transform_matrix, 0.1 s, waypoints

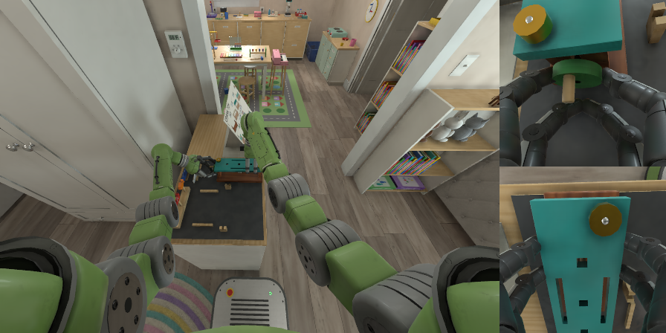R 647 -2 103, 0 2 -100, -100 0 0, 73, tips 18 -45 147, 18 44 146, -18 44 146, -18 -45 146. L 645 201 52, 19 -69 -70, -97 0 -26, 36, tips 19 22 146, 18 -30 146, -18 -5 146, -18 5 146. Base. Camera 123 -8 753, 62 2 -79, 2 -100 -1
right matrix: 0.003 -1.000 -0.004 0.647 -1.000 -0.003 0.015 -0.002 -0.015 0.004 -1.000 0.103; gripper: 0.073; thumb: 0.018 -0.045 0.147; index: 0.018 0.044 0.146; middle: -0.018 0.044 0.146; ring: -0.018 -0.045 0.146
left matrix: -0.179 -0.966 0.186 0.645 -0.724 0.001 -0.690 0.201 0.666 -0.258 -0.699 0.052; gripper: 0.036; thumb: 0.019 0.022 0.146; index: 0.018 -0.030 0.146; middle: -0.018 -0.005 0.146; ring: -0.018 0.005 0.146
base: 0.000 0.000 0.000

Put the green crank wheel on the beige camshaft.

right matrix: 0.002 -1.000 -0.005 0.648 -1.000 -0.002 0.016 -0.001 -0.016 0.005 -1.000 0.103; gripper: 0.059; thumb: 0.018 -0.016 0.141; index: 0.021 -0.003 0.131; middle: -0.015 -0.004 0.131; ring: -0.015 0.004 0.130
left matrix: -0.180 -0.966 0.186 0.645 -0.723 0.001 -0.691 0.197 0.667 -0.259 -0.699 0.052; gripper: 0.022; thumb: 0.019 0.008 0.141; index: 0.021 -0.010 0.140; middle: -0.018 0.014 0.136; ring: -0.018 -0.013 0.136
base: 0.001 0.000 -0.001
